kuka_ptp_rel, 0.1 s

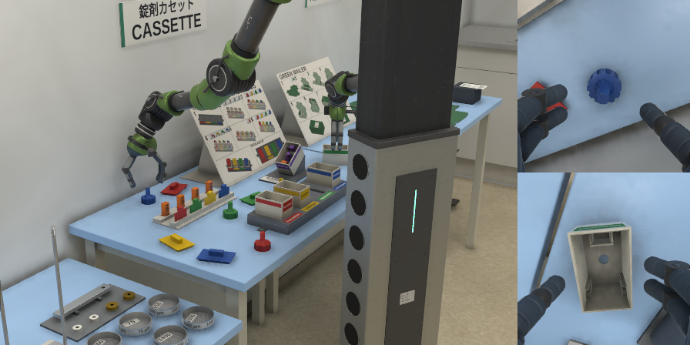R joints 4 17 59 -26 -42 -139, 608 -293 79, -1 0 -100, -85 52 1, 74, tips 0 -46 146, 12 46 147, -12 46 147. L joints 18 25 47 -39 -63 -95, 566 431 74, 0 -6 -100, 5 100 -6, 68, tips 0 43 145, 12 -42 147, -12 -42 147. Torso joints 829. Base. Camera -1414 1069 860, 83 -43 -35, -46 -89 0

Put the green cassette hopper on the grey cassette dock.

R: PTP_REL {A1 0.01, A2 0.54, A3 -2.13, A4 -0.92, A5 1.41, A6 1.17}
R: GRIP(65.9)
R: SET_thumb({thumb_x 0.0, thumb_y 1.9, thumb_z 0.5})
R: SET_index({index_x 0.0, index_y -3.1, index_z 0.0})
R: SET_middle({middle_x 0.0, middle_y -3.1, middle_z 0.0})
L: GRIP(68.6)
